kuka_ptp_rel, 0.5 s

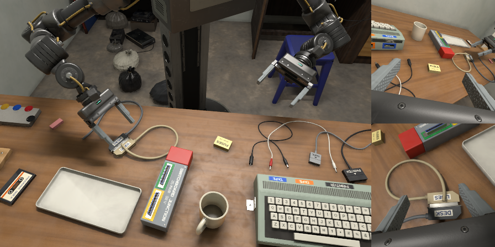R joints -43 51 51 131 -67 -6 -113, 329 -462 843, 60 33 -73, 49 -87 0, 87. L joints 35 32 -42 118 -45 -11 -111, 480 5 913, 26 -92 -28, -93 -32 19, 110. Torso joints 677. Camera 846 -489 1443, -57 28 -77, 47 88 -2

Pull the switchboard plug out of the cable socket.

R: PTP_REL {A1 -1.38, A2 -2.52, A3 2.19, A4 -0.63, A5 0.13, A6 -1.28, A7 0.30}
